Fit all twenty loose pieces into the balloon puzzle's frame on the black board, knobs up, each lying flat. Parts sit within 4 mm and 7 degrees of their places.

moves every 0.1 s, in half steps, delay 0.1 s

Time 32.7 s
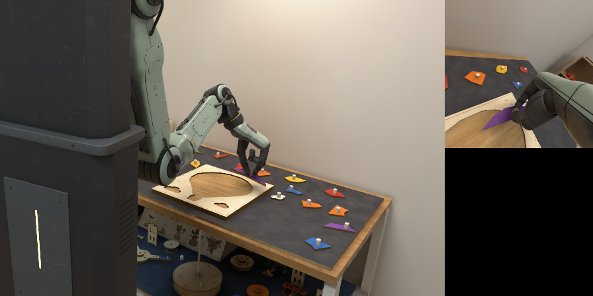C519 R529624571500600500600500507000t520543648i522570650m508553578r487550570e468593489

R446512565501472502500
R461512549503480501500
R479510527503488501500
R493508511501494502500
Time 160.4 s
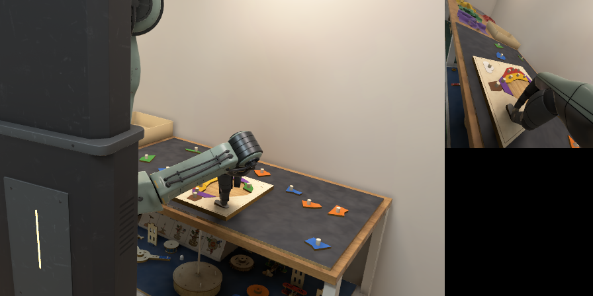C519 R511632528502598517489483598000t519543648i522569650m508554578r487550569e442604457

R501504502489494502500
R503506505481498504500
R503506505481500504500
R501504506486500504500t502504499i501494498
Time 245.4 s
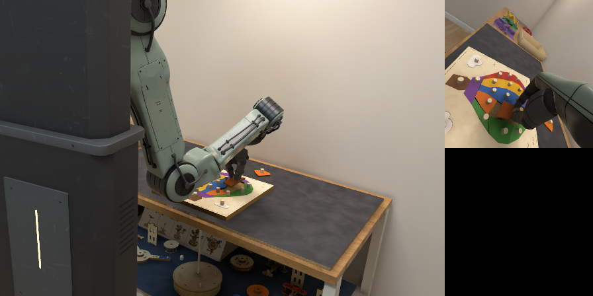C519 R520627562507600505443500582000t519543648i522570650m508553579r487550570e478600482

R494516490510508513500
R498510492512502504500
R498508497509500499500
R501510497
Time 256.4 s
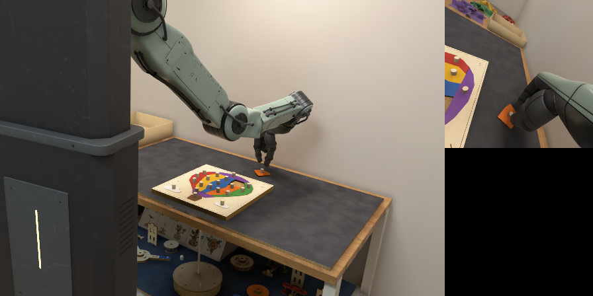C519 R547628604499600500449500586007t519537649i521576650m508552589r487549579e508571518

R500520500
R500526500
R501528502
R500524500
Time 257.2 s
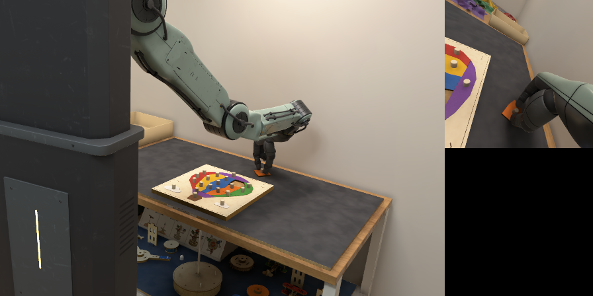C519 R547636604499600500449500586007t519537649i521576650m508552589r487549579e509571518

Rt500502500
Rt500505500i500496500
hold
Rt500504500i500496500
Rt500501500i500499500
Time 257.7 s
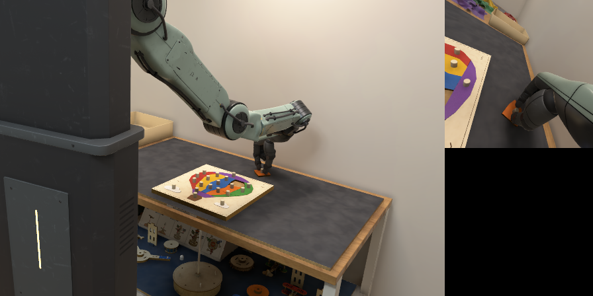C519 R547636604500600500449500586002t519542649i521572650m508552589r487549579e509571518

Rt501505499i501496499m500500498r500500499
Rt501506498i501494498m500500496r500500496
R500492500t501506498
R500484500m500500496r500500496
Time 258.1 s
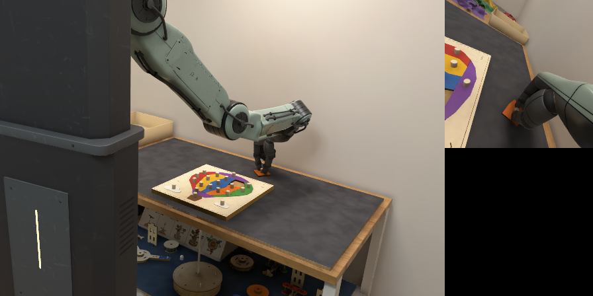C519 R547636604499600500449500586000t520544648i522571650m508552587r487549577e509571518

R500474500m500500496r500500497
R500468500m500500496r500500497
R500472500m500500496r500500497
R500482500m500500496r500501497
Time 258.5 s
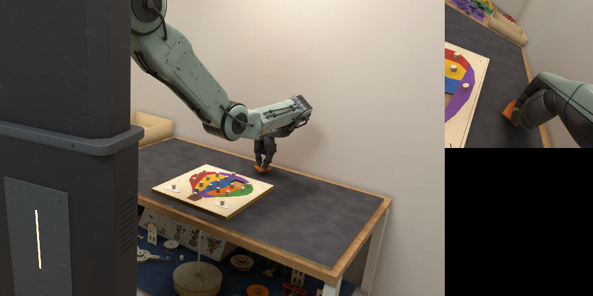C519 R547630604500600500449500586000t520544648i522571649m508552582r487549573e508571518

R500492500
Rm500501498r500501498
hold
hold
R497496495500504500500
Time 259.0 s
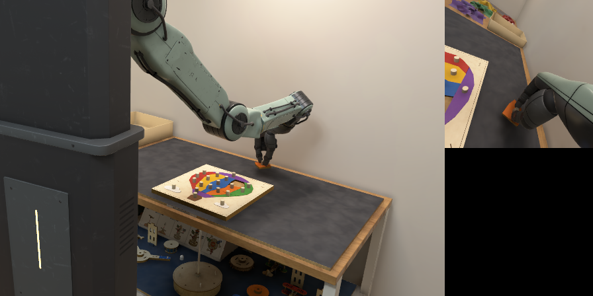C519 R547628604500600500449500586000t520544648i522571649m508553578r487550570e508571518

R491492489500508500500
R483490475499514498500
R476490463499520498500
R470490457500524500500
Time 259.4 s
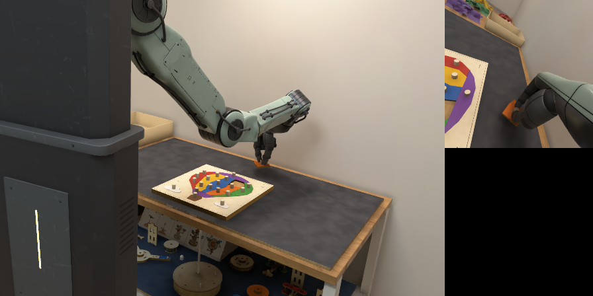C519 R544626600500600500456500590000t520544648i522571649m508553578r487550570e502580511

R467492452501528502500
R464494447500530500500
R461494446498530501500
R457498440498534501500
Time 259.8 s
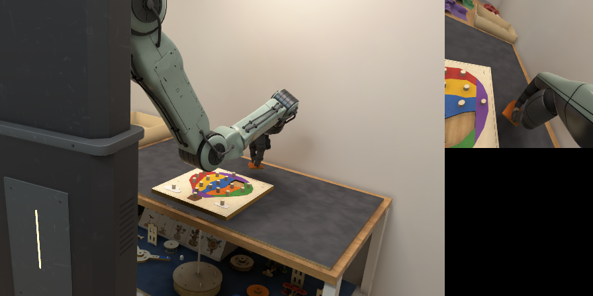C519 R537624589501600501477499597000t520544648i522571649m508553578r487550570e491592499

R452506431498540501500
R451510429498542501500
R457512440498536501500
R466514455500526500500
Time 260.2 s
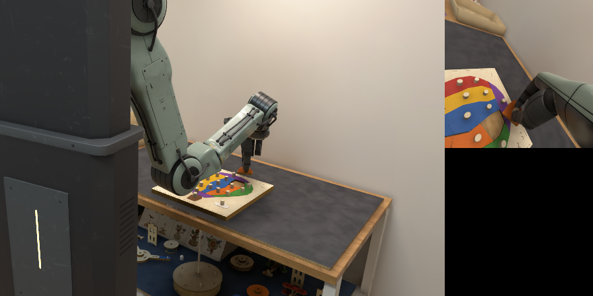C519 R527625575500600501506499600000t520544648i522571649m508553578r487550570e475601483

R482512474498514501500
R494508490498506501500
hold
hold
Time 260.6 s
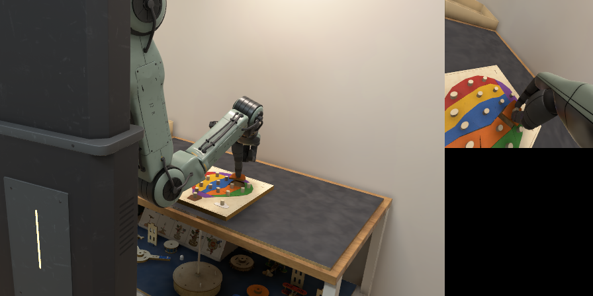C519 R524627570500600500516500599000t520544648i522571649m508553578r487550570e471602479

hold
hold
hold
R500508500509500504500
R499516498519502508500
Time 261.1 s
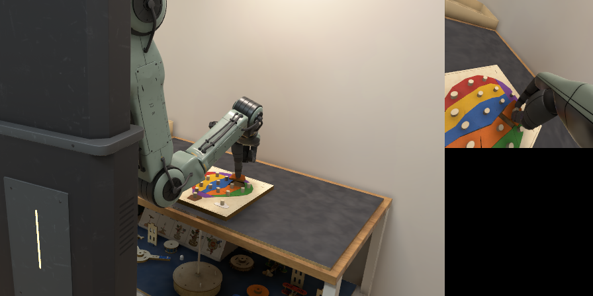C519 R524627570500600501516499599000t520544648i522571649m508553578r487550570e471603478

R500516496519502508500
R501512495515500505500
R501510497509500504500
R502508499
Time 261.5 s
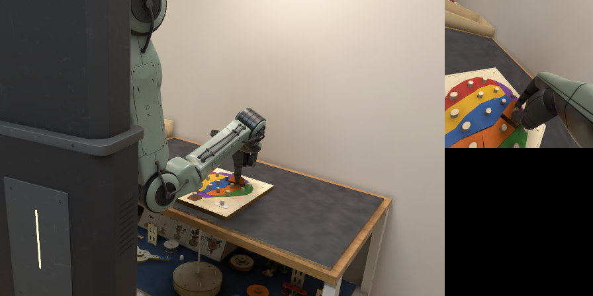C519 R523631569494599513517488598000t520544648i522571649m508553578r487550570e468604474

R503506493
R506504490499500498500
R502504496492500495500
R498506504484500493500
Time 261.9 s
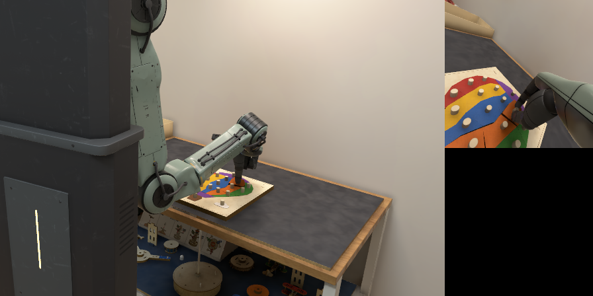C519 R524632568495599513517488598000t520544648i522571649m508553578r487550570e468604474

R497508507483498491500
R499508505486500492500
R499504505492500495500
R498500504
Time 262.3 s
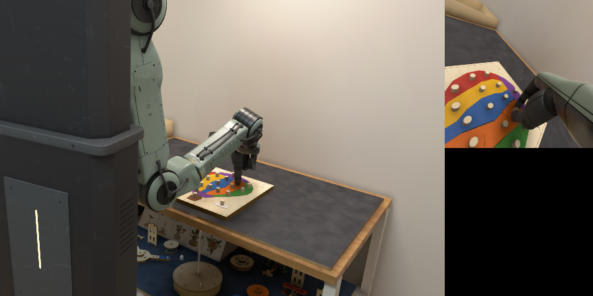C519 R524634569500600502516498599000t520544648i522571649m508553578r487550570e469603476

hold
hold
hold
hold
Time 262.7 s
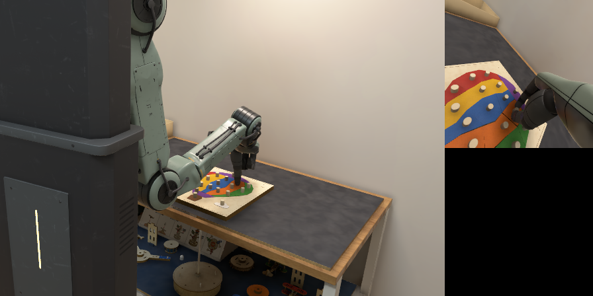C519 R524634569501600502516498599000t520544648i522571649m508553578r487550570e469603476

hold
Rt500502499i500497499
Rt501500500i500499500
Rt500499500i500501500
hold
Rt500499500i500502500
Rt500499500
Rt500498500i499502500
Ri500501500
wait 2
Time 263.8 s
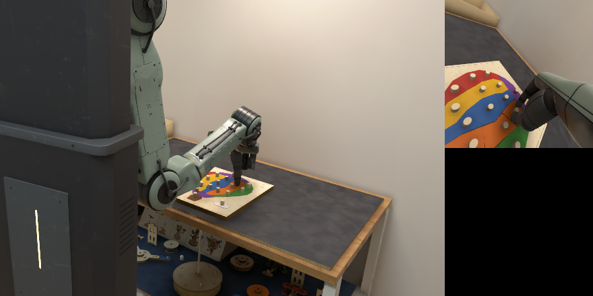C519 R524634569501600502516498599004t520540648i521573650m508553578r487550570e469603476

R500496500t500498500i499502500
R500486500t500492500i499506500m500498504r500499504
R500470500t500488500i498510500m500498505r500499507
R500454500t500486500i499512500m500498506
R501442490498502501500t500487500i499513500m500498504r500499506
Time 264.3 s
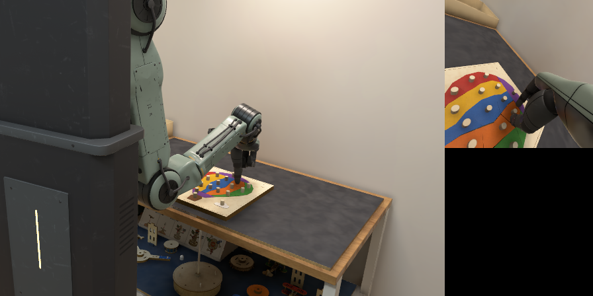C519 R524629569501600502516498599016t520532648i520581650m508551582r487549575e470603478

R503436475t500488500i500512500m500500503
R506440452498506501500t500491500i500509500m499502505
R509450425498510501500
R512456402498512501500
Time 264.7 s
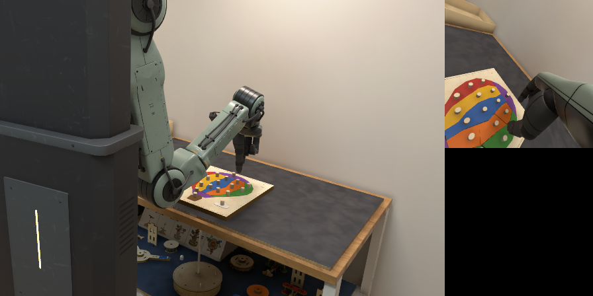C519 R525616561501600502520498598036t519518648i520595650m508552588r487548579e471603476

R512460388498512501500
R513464385497514502500r500500501
R512464388497514502500
R512468402497512502500
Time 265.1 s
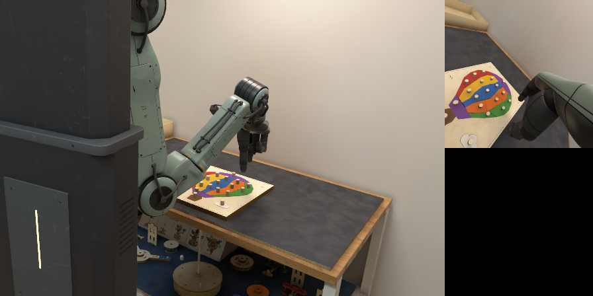C519 R528607538500600502530498595039t520517648i520596650m507553589r487548580e467604469

R509474425496508500500
R506482452496506500500
R503492477
R502496492
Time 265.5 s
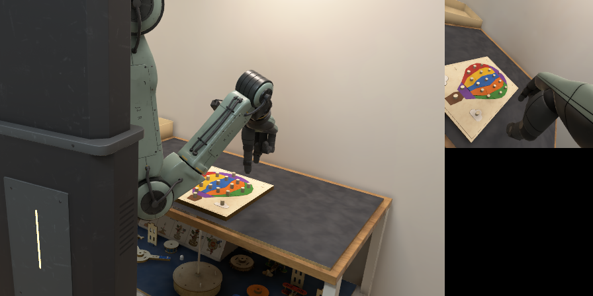C519 R530602523500600501536499593039t520516648i520596650m507553589r487548580e467604467

hold
hold
hold
hold
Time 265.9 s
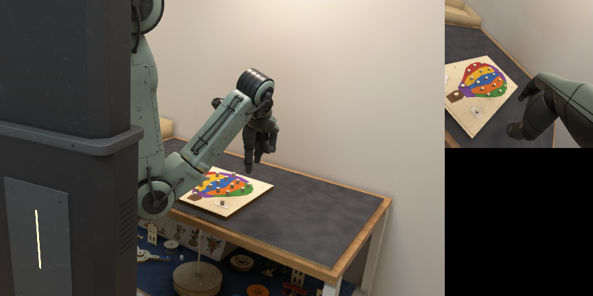C519 R530601523500600500535500594039t520516648i520596650m507553589r487548580e468604468

hold
hold
hold
hold
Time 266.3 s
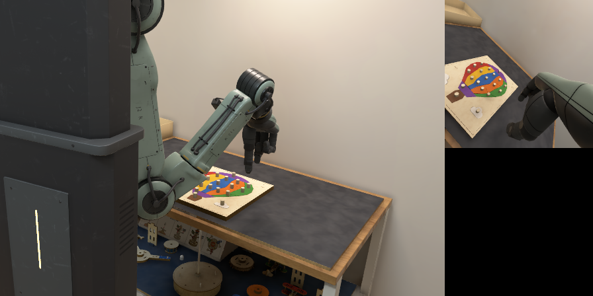C519 R530601523500600500535500594039t520516648i520596650m507553589r487548580e468604468

hold
hold
